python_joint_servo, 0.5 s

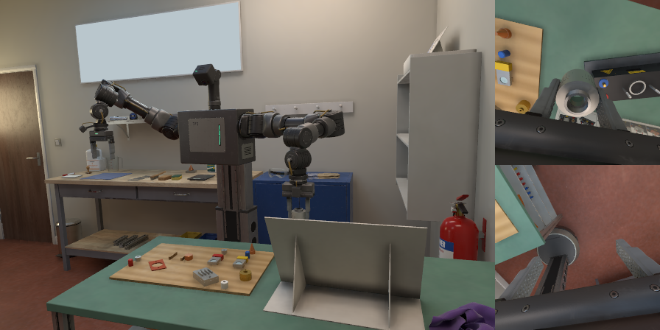R joints 140 46 -131 116 -75 29 151, 454 -364 390, 0 0 -100, 0 -100 0, 110. L joints 101 81 -111 103 -80 0 122, 385 570 183, 0 -1 -100, -18 98 -1, 52. Torso joints 876. Base. Camera 1616 1050 557, -87 -48 -14, -48 88 -4
right.servo_j([2.452, 0.802, -2.283, 2.017, -1.307, 0.508, 2.639])
right.gripper.move(0.110)
left.servo_j([1.769, 1.410, -1.929, 1.799, -1.399, -0.002, 2.131])
left.gripper.move(0.052)
torso.move(0.876)
base.move(0.000, 0.000, 0.000)

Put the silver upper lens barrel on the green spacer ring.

right.servo_j([2.452, 0.803, -2.279, 2.014, -1.312, 0.510, 2.636])
left.servo_j([1.979, 1.504, -2.086, 1.341, -1.470, 0.047, 2.276])
left.gripper.move(0.042)
torso.move(0.874)
